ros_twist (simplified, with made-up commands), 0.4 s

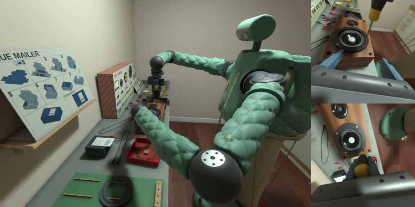R 620 23 1103, 0 0 -100, -100 6 0, 29. L 640 103 984, -18 -83 -53, -98 22 0, 110. Base. Camera 495 952 1443, 13 -91 -40, -99 -14 1

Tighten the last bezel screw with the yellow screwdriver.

right_twist: {linear: {x: 0.000, y: 0.001, z: 0.000}, angular: {x: 0.00, y: -0.01, z: -2.09}}
right_gripper: {position: 0.019}
left_twist: {linear: {x: 0.000, y: 0.000, z: 0.000}, angular: {x: 0.00, y: 0.00, z: 0.00}}
left_gripper: {position: 0.110}
cmd_vel: {linear: {x: 0.000, y: 0.000}, angular: {z: 0.000}}
